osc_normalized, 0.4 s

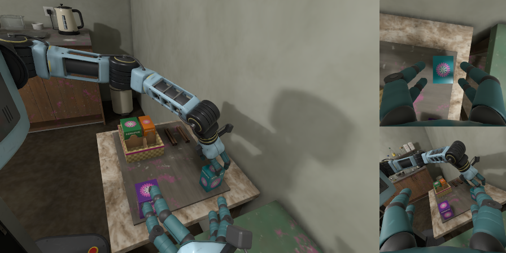R 503 -163 1055, -10 98 -16, 93 4 -36, 112, tips 19 -66 131, 19 66 131, -19 66 131, -19 -66 131. L 642 98 893, 34 16 -93, 43 -90 0, 63, tips 19 40 131, 19 -40 131, -19 -40 131, -19 40 131. Base. Camera 452 -352 1360, 16 80 -57, 99 -13 10

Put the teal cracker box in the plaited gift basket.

[0.000, 0.000, 0.000, 0.000, 0.000, 0.000, -1.00, 0.000, 0.000, 0.000, 0.000, 0.000, 0.000, 0.000, 0.000, 0.000, 0.000, 0.000, 0.000, 0.008, 0.001, -0.156, 0.000, 0.000, 0.000, -0.14, 0.000, 0.000, 0.000, 0.000, 0.000, 0.000, 0.000, 0.000, 0.000, 0.000, 0.000, 0.000, 0.000, 0.000, 0.000]
